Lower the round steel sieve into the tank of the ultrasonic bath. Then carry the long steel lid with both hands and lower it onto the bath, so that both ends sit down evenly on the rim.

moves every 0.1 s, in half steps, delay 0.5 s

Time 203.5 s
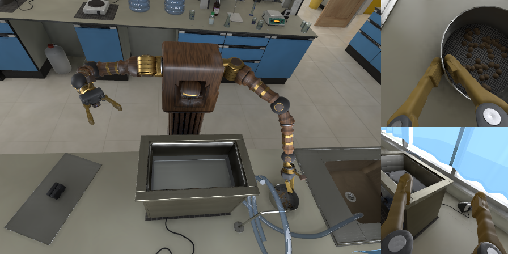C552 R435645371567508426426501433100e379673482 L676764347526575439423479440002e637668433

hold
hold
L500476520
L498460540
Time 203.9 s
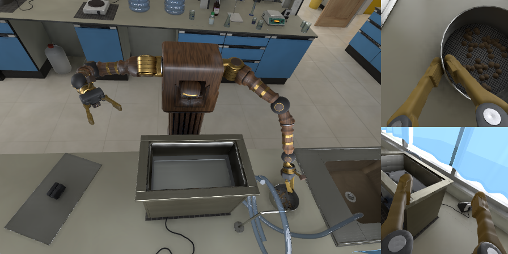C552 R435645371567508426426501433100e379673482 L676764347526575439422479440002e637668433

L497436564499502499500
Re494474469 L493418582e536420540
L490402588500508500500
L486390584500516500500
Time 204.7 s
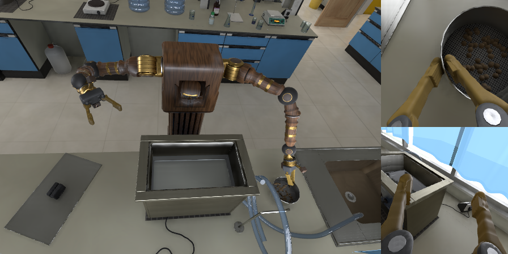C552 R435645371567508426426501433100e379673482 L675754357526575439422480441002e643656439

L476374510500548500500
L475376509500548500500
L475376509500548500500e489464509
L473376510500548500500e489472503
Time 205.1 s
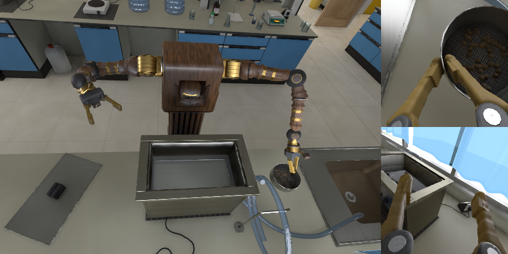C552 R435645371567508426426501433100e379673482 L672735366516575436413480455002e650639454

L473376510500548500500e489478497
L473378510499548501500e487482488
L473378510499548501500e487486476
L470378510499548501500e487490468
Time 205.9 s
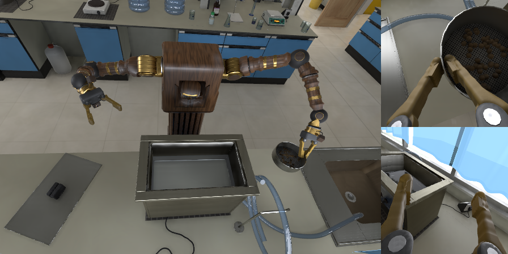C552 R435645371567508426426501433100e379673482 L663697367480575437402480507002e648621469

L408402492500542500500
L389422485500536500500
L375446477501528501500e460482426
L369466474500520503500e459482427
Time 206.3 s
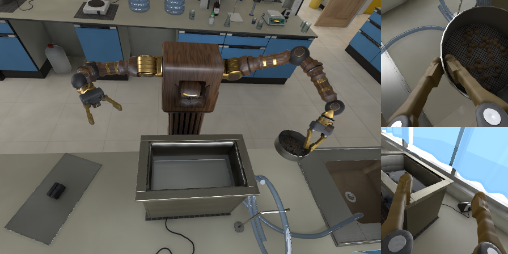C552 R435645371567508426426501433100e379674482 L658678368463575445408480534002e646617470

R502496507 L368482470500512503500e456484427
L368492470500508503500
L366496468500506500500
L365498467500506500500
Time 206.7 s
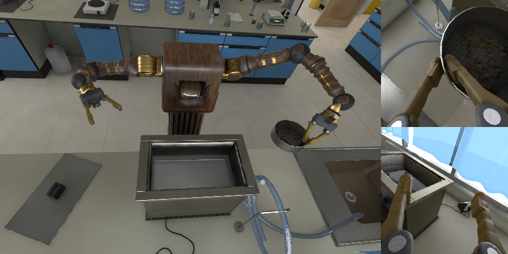C552 R435645371567508426426501433100e379673482 L643663365452575455419480555002e642612465

L365500467500506500500
L366500468500506503500
L366498468500506503500e438502409
L366498468500506503500e433508408
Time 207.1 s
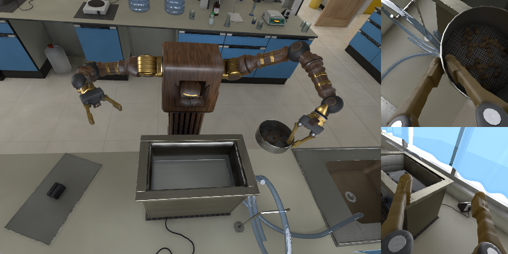C552 R435645371567508426426501433100e379673482 L620660359448575460424480561002e636606461

L366498466e429510407
L366500466499506501500
L365498467
L366498468499506501500
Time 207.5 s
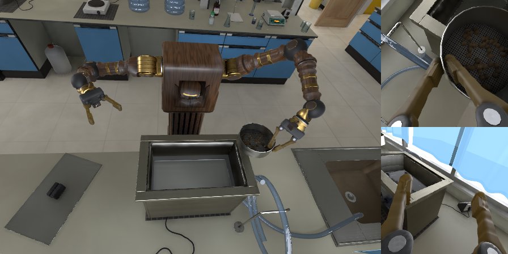C552 R435645371567508426426501433100e379674482 L598661352446575462426480564002e627601453

L366498466500506503500
L366498466500506503500
L366498466500506503500
L366498466499504501500
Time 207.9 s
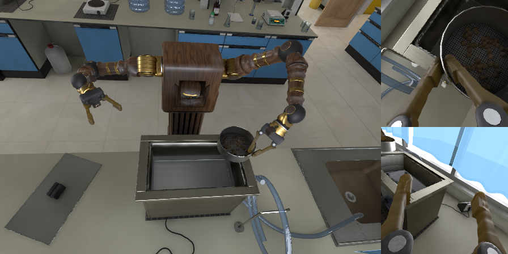C552 R435645371567508426426501433100e379673482 L575661346445575464428480567002e618599445

L365498467499504501500
L368500470499504501500e397570417
L378508471499506501500
L396520475
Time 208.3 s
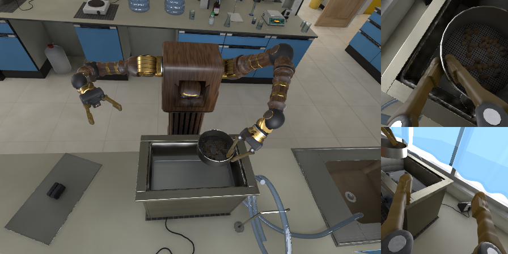C552 R435645371567508426426501433100e379673482 L553661339443575466431479570002e604598435

L432532484
L463536495
L487526502
hold
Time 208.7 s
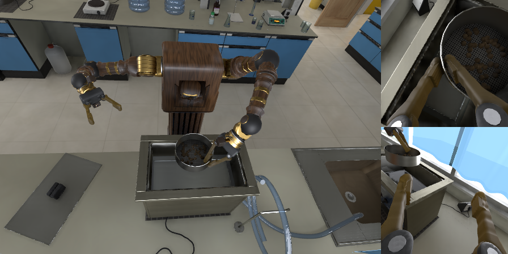C552 R434645371567508426426501433100e379673482 L530662333443576468433480572002e588601426

L501502504501500501500
hold
hold
L503496508
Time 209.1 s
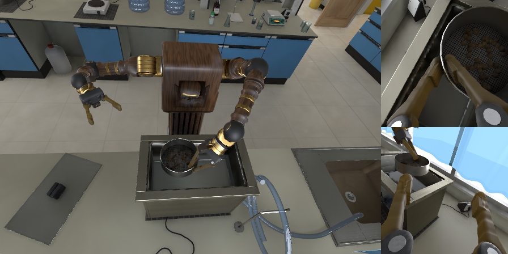C552 R434645371567508426426501433100e379673482 L518668329442575469435480573002e579607421

L503508508
L503528511
L503560511
L504588510
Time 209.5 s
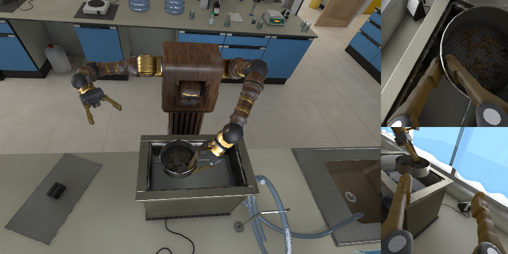C552 R435645371567508426426501433100e379673482 L518669329442575469435480573002e578608420

L504608510
L503616508
L502620507
L500620508
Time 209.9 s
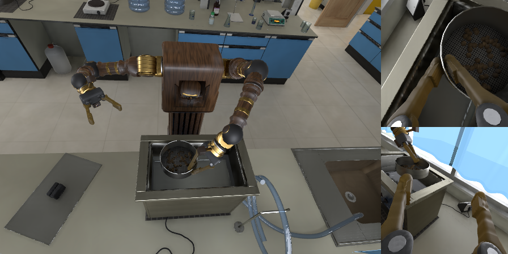C552 R435645371567508426426501433100e379673482 L518672329442575469435480573002e578609419

L502618507
L503614508
L503598508
L503578508
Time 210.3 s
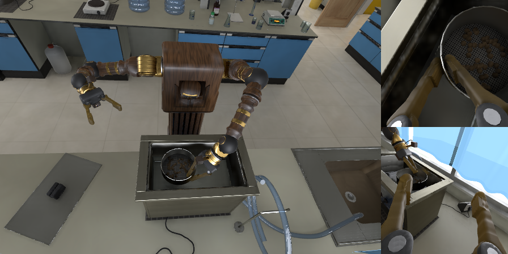C552 R435645371567508426426501433100e379673482 L519690330442575469435480573002e580615415

L502550507
hold
hold
hold
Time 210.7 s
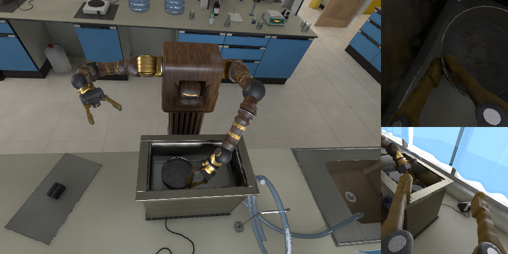C552 R435645371567508426426501433100e379673482 L519710330442575469435479573002e581627410

hold
hold
L502498507
L502498510
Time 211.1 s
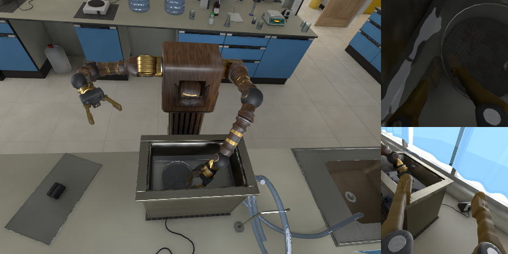C552 R435645371567508426426501433100e379673482 L519719330442575469435480573002e581635408

hold
L503498508
hold
hold
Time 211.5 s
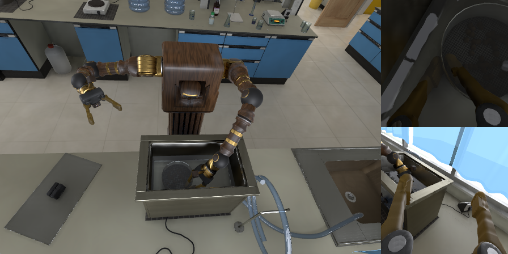C552 R435645371567508426426501433100e379673482 L519719330442575469435480573002e581635408

hold
hold
L502500507
L502504507
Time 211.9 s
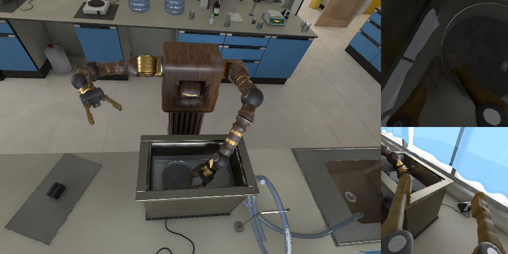C552 R435645371567508426426501433100e379673482 L519720330442575469435480573002e581635408

L502508507
L500508506
L500508506
L502510507
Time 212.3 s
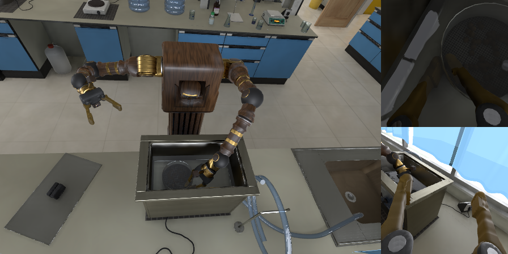C552 R435645371567508426426501433100e379673482 L519720330442575469435480573002e581635408

R500498506500500500500 L502496507
hold
hold
hold
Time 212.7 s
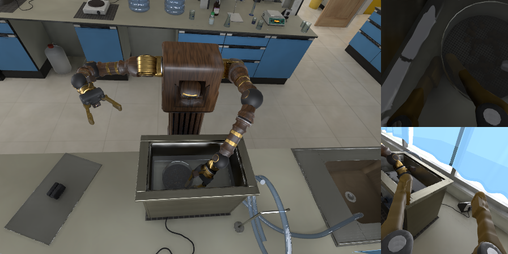C552 R435645371567508426426501433100e379673482 L519721330442575469435479573002e581636407

hold
hold
L500498506500500500518
hold
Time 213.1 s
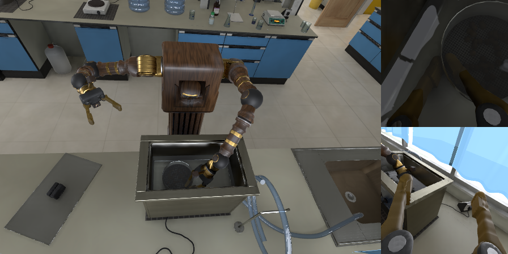C552 R434645371567508426426501433100e379673482 L519721330442575469435479573002e581636407

hold
hold
L502500507
hold
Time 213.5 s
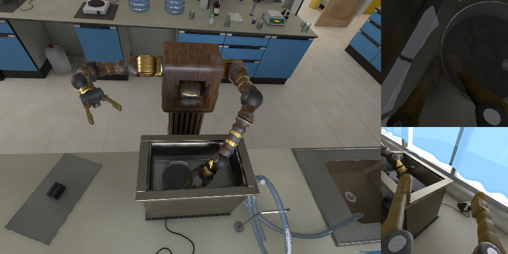C552 R434645371567508426426501433100e379673482 L519721330442575469435480573002e581636407

hold
hold
R501502499501498496500 L502476507
R501506490504498493500 L503450506
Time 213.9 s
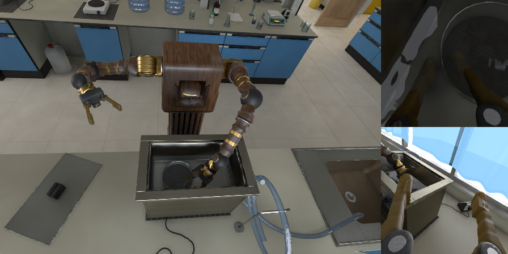C552 R434645371567508426426501433100e379673482 L519721330442575469435480573024e581636407

R501514476508496489500 L507414507
R499520466510496484497 L510388510
R496526460511498483500 L517370514
R494532458512500481500 L523364517
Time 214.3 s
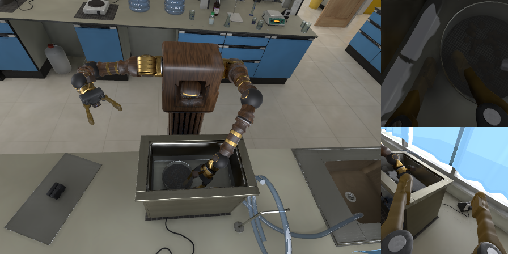C552 R434645371567508426426501433100e379673482 L519721331442575469435479573024e581636407

R489538456514502483500 L527360518
R485544452515504484497 L529360519
R479548452515508484500 L527360521499502501500e508462524
R474550452517512486500 L523364525494502500500e508466524
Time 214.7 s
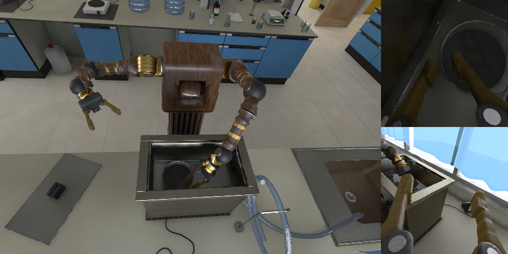C552 R434648366569507428427509432097e379672480 L520707331442575469435480573024e582627410

R470554457517514488500 L511376535484508499500
R465556461517516491497 L498394548474514498500
R457558464517518494500 L481428554465518499500
R450562466518520495500 L471460556460520498500
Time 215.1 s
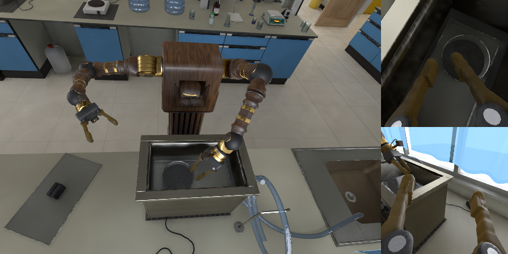C552 R432655357568506427428522434094e378668475 L524684333442575469435480573024e584612418

R443568467518522498500 L467484554458522498500
R436568471518524501497 L464492554458522498500
R429568479518526504500 L463496556458522498500
R425568486519528507500 L461496557458522498500
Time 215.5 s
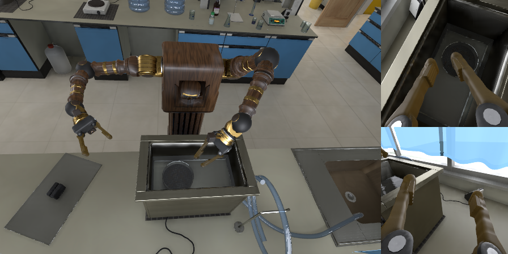C552 R427666347563509423425532443091e378664469 L526664339441572464438488578024e588600428

R418570490519530510500 L461496557458524498500
R412570493521530512497 L461496557458524498500
R408568495521530515500 L463496556456522499500
R404562499521530515500 L461496557456522499500
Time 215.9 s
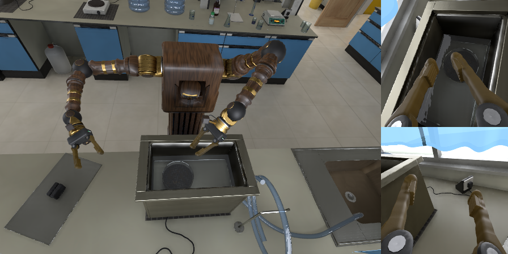C552 R417679338553517417419539456088e378658463 L520661347437563455448509585024e594595434

R397558506522532518500 L460496559456522499500
R391556512522532521497 L460496559458524498500
R384550516522532524500 L460494559458524498500
R380544521522532526500 L461494557458522498500e508546460
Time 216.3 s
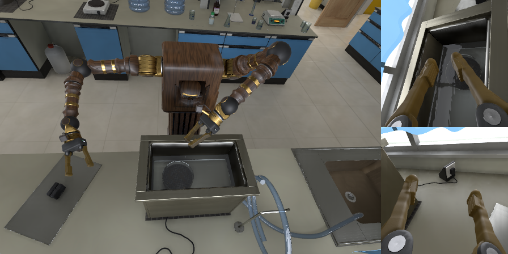C552 R404693333538529412411538474085e379654459 L514660356431552450460531586024e601597435

R379536525520532528500 L460494559456522499500e502544460
R380528529520530528497 L459496560456522499500
R382520533519530527500 L457496562456524499500
R387510536517528528500 L459496560458524498500
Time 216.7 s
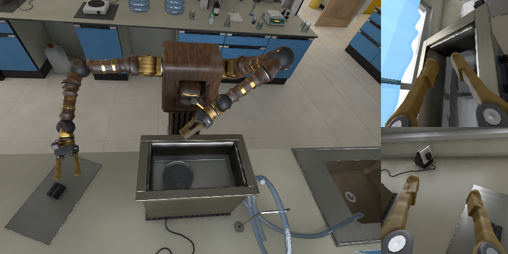C552 R387705332519542411405531495082e380651455 L508660365425540447472553580024e605601433

R404500533513524524500 L460494559458524498500
R424494530512518520500 L460494562458522498500
R454492522 L459496563456522499500
R476490516504506507500 L457500564456522499500
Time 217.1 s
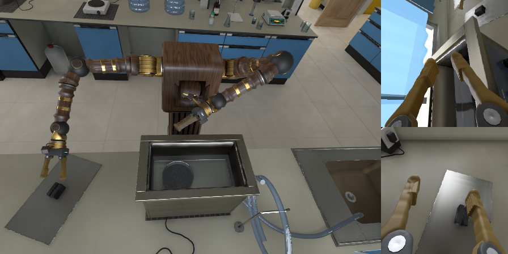C552 R368713334496554416402515514079e382646450 L501660374419527448482572567024e606603430

L453512563456524499500
L447528566458524498503
L440556568462522499500
L433580566465518499505e421580435
